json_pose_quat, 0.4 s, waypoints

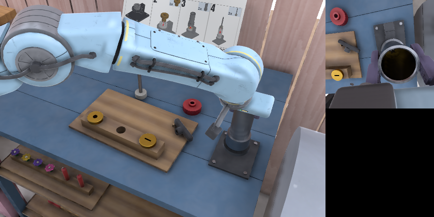R 786 -201 979, 40 30 -87, 60 -80 0, 48. Camera 385 -581 1483, 34 63 -69, 87 -48 -1
{"arm": {"position": [0.786, -0.201, 0.979], "rotation": [0.081, -0.916, -0.307, -0.244], "gripper": 0.048}}

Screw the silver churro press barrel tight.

{"arm": {"position": [0.801, -0.198, 0.980], "rotation": [-0.003, -0.967, -0.006, -0.256], "gripper": 0.038}}
